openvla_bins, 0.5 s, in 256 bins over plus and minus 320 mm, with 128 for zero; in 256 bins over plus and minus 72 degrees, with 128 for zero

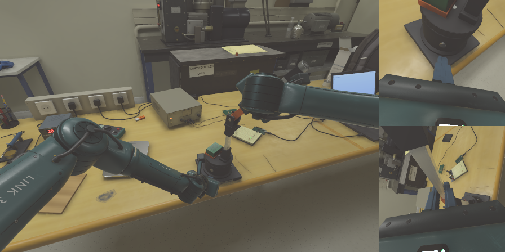R 191 -73 511, 31 -9 95, 56 82 -11, 12. L 79 206 689, 37 15 92, 88 27 -40, 0. Base. Head 3 34. Camera 1352, 0 -83 -56

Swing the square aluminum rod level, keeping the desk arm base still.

139 130 137 140 96 127 19 128 128 128 128 128 128 1 128 128 128 128 128
